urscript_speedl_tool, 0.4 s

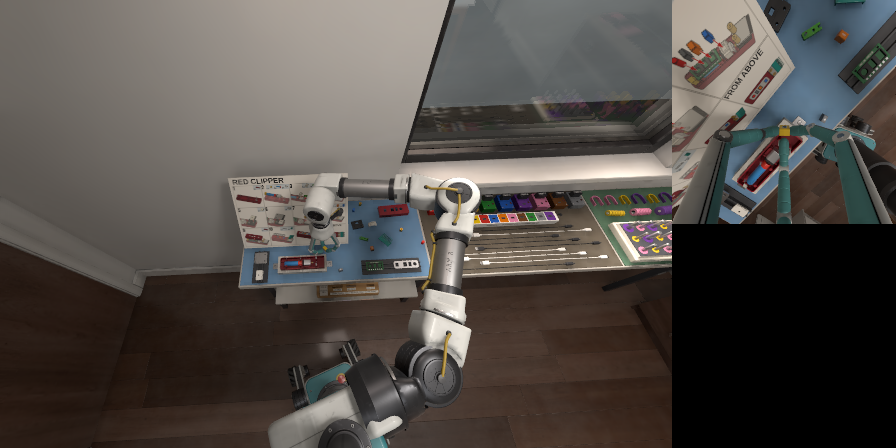R -49 929 421, 0 100 0, 23 -1 -97, 13, tips 0 -14 200, 12 8 200, -9 5 198. Base. Head -22 60. Camera 1011, 0 87 49, 100 0 0

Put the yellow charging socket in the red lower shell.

speedl(in_tool([-0.186, 0.008, -0.001, 0.01, -0.01, 0.72]), a=5)
rq_move(255)
set_thumb([0.000, 0.000, 0.000])
set_index([0.000, 0.000, 0.000])
set_middle([0.000, 0.000, 0.000])
set_base([0.000, 0.000, 0.000])
set_head([0.00, 0.00])
